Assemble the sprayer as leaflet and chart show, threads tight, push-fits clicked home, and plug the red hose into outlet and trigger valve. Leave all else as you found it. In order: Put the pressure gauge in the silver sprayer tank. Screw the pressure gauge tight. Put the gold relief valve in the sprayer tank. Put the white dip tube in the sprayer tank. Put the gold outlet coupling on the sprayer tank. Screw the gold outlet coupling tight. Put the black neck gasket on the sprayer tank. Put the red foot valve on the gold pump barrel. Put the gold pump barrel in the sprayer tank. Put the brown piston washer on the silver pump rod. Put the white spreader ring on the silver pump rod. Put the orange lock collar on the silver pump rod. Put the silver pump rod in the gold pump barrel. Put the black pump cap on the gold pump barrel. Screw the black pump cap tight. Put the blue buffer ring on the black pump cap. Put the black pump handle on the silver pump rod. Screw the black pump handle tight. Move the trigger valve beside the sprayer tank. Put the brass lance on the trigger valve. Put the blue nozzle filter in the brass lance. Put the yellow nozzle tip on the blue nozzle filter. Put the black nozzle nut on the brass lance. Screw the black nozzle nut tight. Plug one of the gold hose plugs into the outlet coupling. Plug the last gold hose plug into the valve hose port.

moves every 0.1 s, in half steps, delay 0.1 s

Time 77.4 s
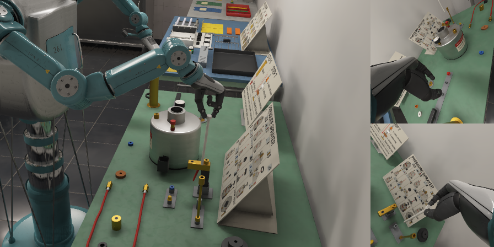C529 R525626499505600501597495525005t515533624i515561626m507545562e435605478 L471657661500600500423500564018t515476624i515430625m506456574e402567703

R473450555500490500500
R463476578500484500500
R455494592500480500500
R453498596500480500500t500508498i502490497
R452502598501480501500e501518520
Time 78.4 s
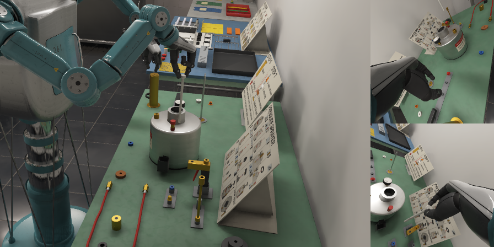C529 R504614541505600503585494553005t515533625i516561626m507545562e437608487 L471657661500600500423500564018t515476624i515430625m506456574e402567703

R451500596501478501500e515492528
R452500598503480500500e513502545
R451500599503480500500
R452502595501480501500
R459514582501482501500
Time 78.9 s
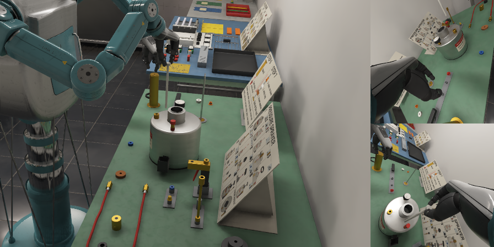C529 R490614568505600505573493568005t515533625i516561626m507545562e440606495 L472657661500600500423500564018t515476624i515430625m506456574e402567703

R468530566501486499500
R480554539501490499500
R491568516
R499550501
Rt502509498
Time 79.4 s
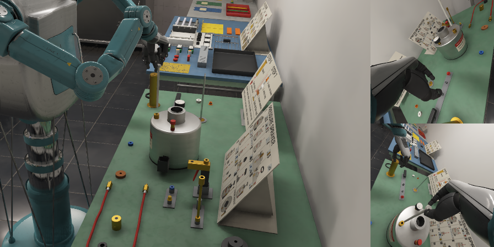C529 R483624582504600506565493576005t515533625i516561626m507545562e439612503 L471657662500600500423500564018t515476624i515430625m506456574e402567703

hold
hold
R500500500
hold
R500504500
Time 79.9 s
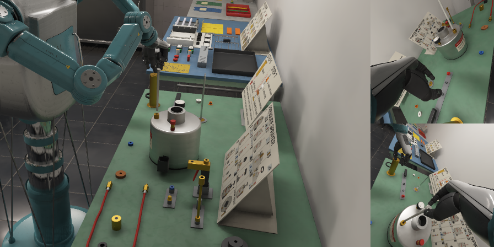C529 R483627582504600506565493576005t516533625i516561626m507545562e438613502 L471657661500600500423500564018t515476624i515430625m506456574e402567703

R500506500499500501500
R500508500
R500506500
R500508500497500500500
R500508500
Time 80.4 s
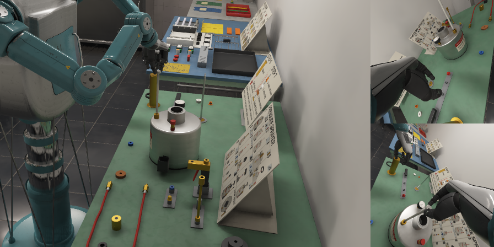C529 R483628582504600505565494576005t516533625i516561626m507545562e438613502 L471657661500600500423500564018t515476624i515430625m506456574e402567703

hold
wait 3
R499500499
hold
hold
hold
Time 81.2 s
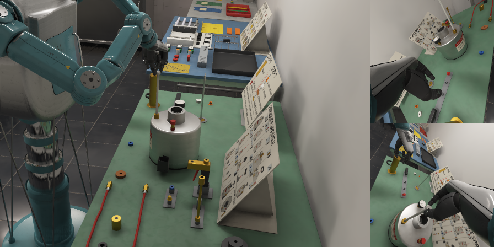C529 R482629582504600504565494576005t516533625i516561626m507545562e437614502 L471657661500600500423500564018t515476624i515430625m506456574e402567703

hold
hold
R500504500
R500508500
R500510500
R500510500
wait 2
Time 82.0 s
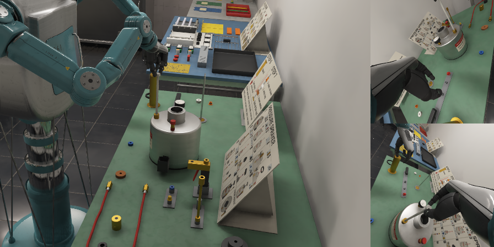C529 R482631582504600504565494576005t516533625i516561626m507545562e437615502 L471657661500600500423500564018t515476624i515430625m506456574e402567703

hold
R500530500
R500560500
R501574499
R501572499
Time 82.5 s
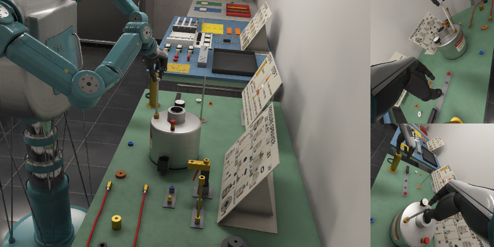C529 R482637582503600504565494576005t516533625i516561626m507545562e435618502 L471657661500600500423500564018t515476624i515430625m506456574e402567703

R500572500
R499572501
R500572500
R500570500
R500566500
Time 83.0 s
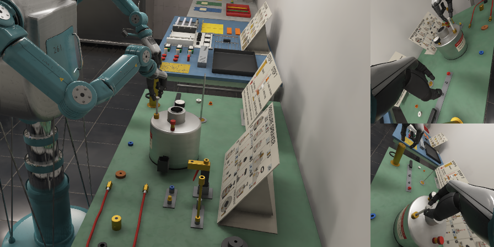C529 R482657582504600504565495576005t516533625i516561626m507545562e429625501 L471657661500600500423500564018t515476624i515430625m506456574e402567703

R500560500
R500546500
R500528500
R500512500
hold
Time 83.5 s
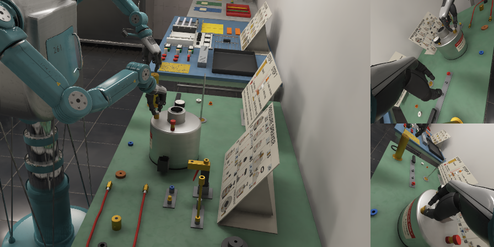C529 R482671582503600504565494576005t516533625i516561626m507545562e425630502 L471657661500600500423500564018t515476624i515430625m506456574e402567703

hold
Rt500504499i500495499
Rt500501500i500500501
Rt500499500i500501500
Rt500498500i500501500
Rt500498500i500502499 L500500500
Rt500497500i500503500
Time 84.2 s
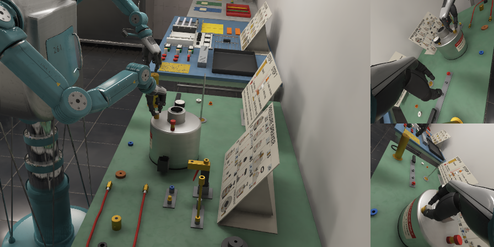C529 R482671582504600504565494576008t516531625i516562626m507545562e425630502 L471657661500600500423500564018t515476624i515430625m506456574e402567703

Rt500496500i500504500
Rt500497500i500503500m500500502
Rt500499499i500501499m500498507
Rm500499509
R500486500t500501500i499499500m500499507
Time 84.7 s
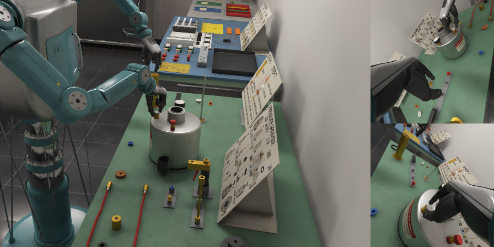C529 R482671582504600504565494576012t515527625i516566626m507543567e425630502 L471657661500600500423500564018t515476624i515430625m506456574e402567703

R500464500m500500505
R501460499
R500478500
Rm499501501
hold
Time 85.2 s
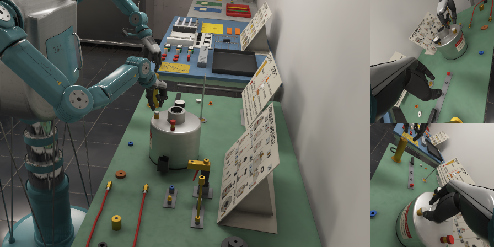C529 R482665582504600504565494576011t516528625i515565626m507543573e426628501 L471657661500600500423500564018t515476624i515430625m506456574e402567703

R500500500
R500486500m500500501
R500464500
R500460500
R500478500
hold
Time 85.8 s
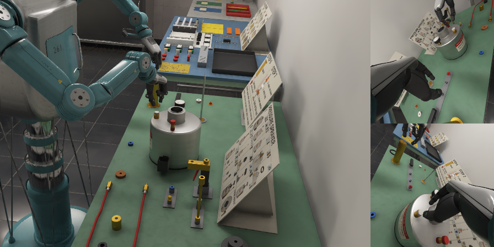C529 R482659582504600504565494576012t516528625i515565626m506543574e428627501 L471657661500600500423500564018t515476624i515430625m506456574e402567703

hold
B501505502
B503517508
R502500504 B506532515
B508543519
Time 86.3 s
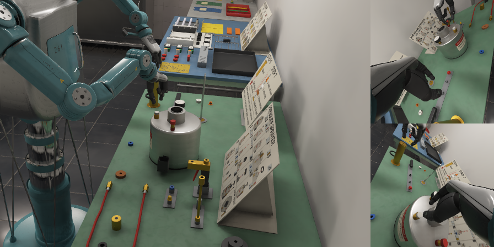C529 R483659585504600505564494577011t516528625i515565626m506543574e430626505 L471656664500600501422499563018t515476624i515430625m506456574e402567706

B508545520
B507539518
B505526513
B502510505
hold
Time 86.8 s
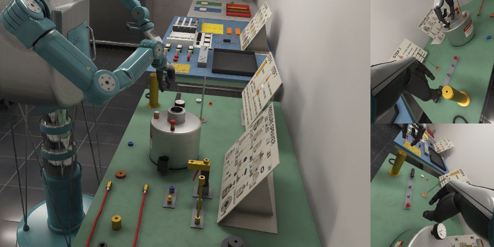C529 R489659614503600504558495581011t516528625i515565626m506543574e441626529 L472657693500600500418500558018t515476624i515430625m506456574e399567728

hold
hold
hold
hold
hold
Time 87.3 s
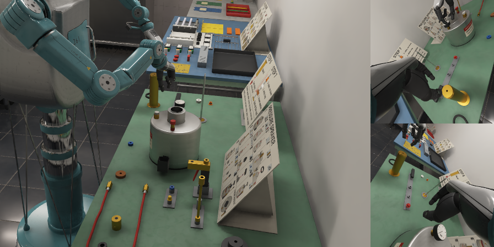C529 R489659614503600504558494581011t516528625i515565626m506543574e441626529 L472657692500600500418500558018t515476624i515430625m506456574e399567728

hold
hold
hold
Rt500499500i500503500m500500501
Rt499489502i500513502m499501513
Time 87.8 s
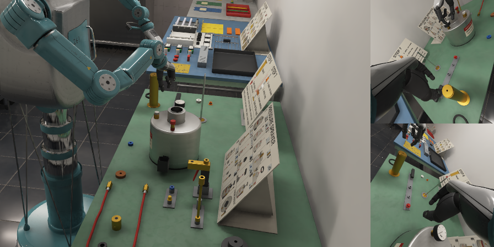C529 R489659614503600505558494581011t516528625i515565626m506543574e441626529 L472657692500600500418500558018t515476624i515430625m506456574e399567728

Rt499475502i502524502m499512534
Rt500466499i505530500m499542547
Rt501471496i507524497m500555535
Ri505517496m501545516
Ri504509498m501525502
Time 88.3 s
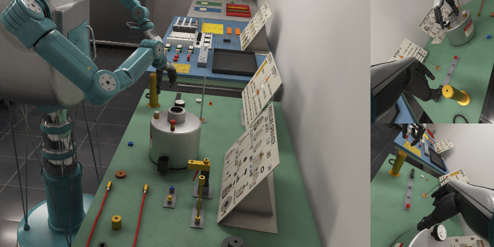C529 R489659614503600505558494581077t515496625i520597627m505578623e441626529 L472657692500600500418500558018t515476624i515430625m506456574e399567728

Rt500497499m501513500
hold
hold
hold
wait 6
R471510467500506500500t500509501i500492501m500496500
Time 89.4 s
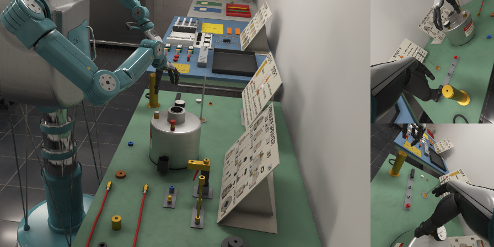C529 R489659614503600505558494581096t515488623i524606624m506606625e441626529 L472657692500600500418500558018t515476624i515430625m506456574e399567728

R441518434500510500500t500514501i500487501m500490500
R427522420499512501500t500516501i500485501m500488500
R427522420499512501500t500513500i500488500m500488500
R428524422499512501500t500513500i500488500m500488500
R431522422499512501500t500513500i500488500m500488500
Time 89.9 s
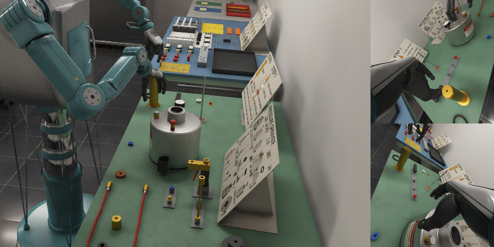C529 R476663598504600504565495576072t516505624i523589625m506594625e430633513 L472657692500600500418500558018t515476624i515430625m506456574e399567728

R437522424499512501500t500507500i500495500m500488500
R447524428499512501500t500504500i500495500m500490500
R473524436499512501500t500502500m500495500
R495522441499510501500i500498500m500499500
R507522438497510503500t500512498i500494499m500495498
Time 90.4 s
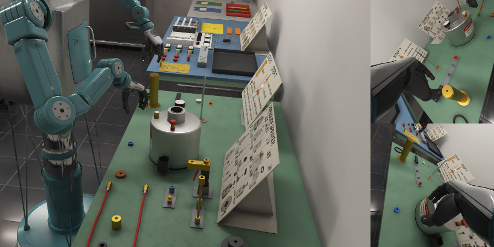C529 R461669579504600503573495568047t516516624i523578625m506578625e413635495 L472657692500600500418500558018t515476624i515430625m506456574e399567728

R508522428499512501500t500501500i500499500m500498500
R506522412499512501500t500509499i500495499m500494499
R500522395499512501500t500495501i500502501m500501501
R487524370499512501500i500502500e439426416
R473524354500514500500e428402410
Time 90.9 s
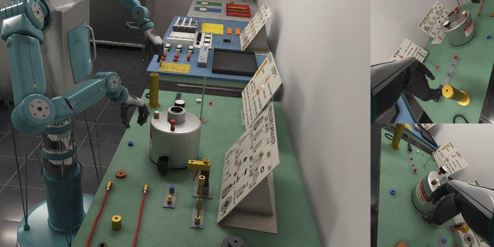C529 R463675557502600502580497560035t516523624i523574625m506573625e402627480 L472657692500600500418500558018t515476624i515430625m506456574e399567728

R456522360500514500500
R442524377499512501500
R440524406499512501500
R445524430499514501500
R457526443499514501500
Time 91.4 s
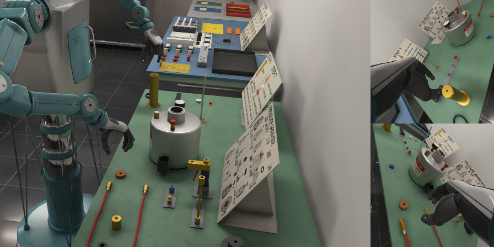C529 R451681523502600501587498550043t515518624i523576625m506576625e385602462 L472657692500600500418500558018t515476624i515430625m506456574e399567728

R474526446499514501500
R502524431499514501500
R526524411499512501500
R537524403500512500500
R538524401500514500500
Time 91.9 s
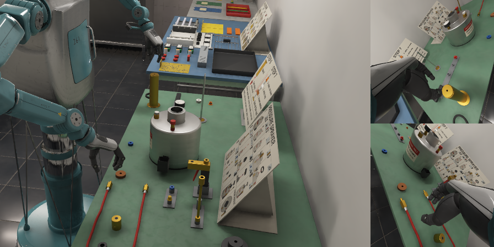C529 R448687505501600500592499539043t515518624i524576625m506576625e381594460 L472657692500600500418500558018t515476624i515430625m506456574e399567728

R538524401499514501500
R538524407499512501500
R530522430499510501500
R520518453
R513518466500504500500
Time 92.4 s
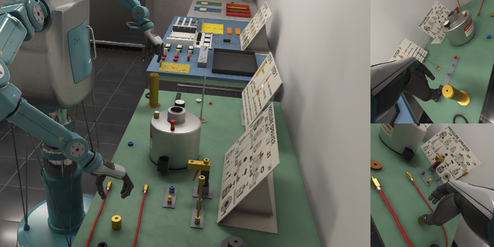C529 R457694481500600500596500528043t515518624i523576625m506576625e387594460 L472657692500600500418500558018t515476624i515430625m506456574e399567728

R513518468500506500500e533498500
R511514474e528496505
R505504483
hold
hold
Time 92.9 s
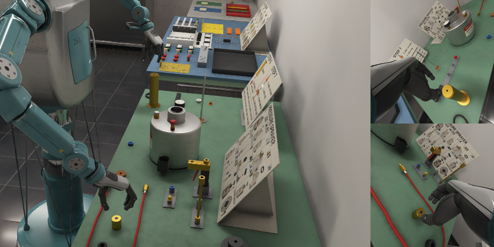C529 R460697474500600500597500525043t515518624i523576625m506576625e393593460 L472657692500600500418500558018t515476624i515430625m506456574e399567728

R500502500500500500500
hold
R500506500
R501522501e524504501
R501536501e540512507
